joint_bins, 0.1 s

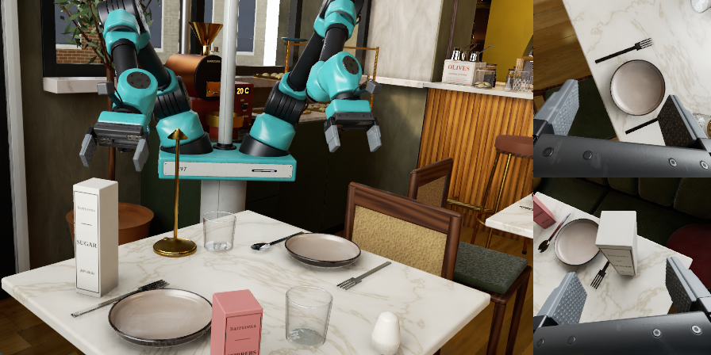R joints 5 48 84 -116 22 -74, 885 -317 236, 77 -20 -61, -25 -97 1, 94. L joints -7 39 97 -75 27 -106, 786 212 261, 58 9 -81, 15 -99 -1, 94. Camera 1940 -211 482, -95 18 -25, 17 98 7

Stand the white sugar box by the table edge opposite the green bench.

128 128 128 128 128 128 255 128 128 128 128 128 128 255
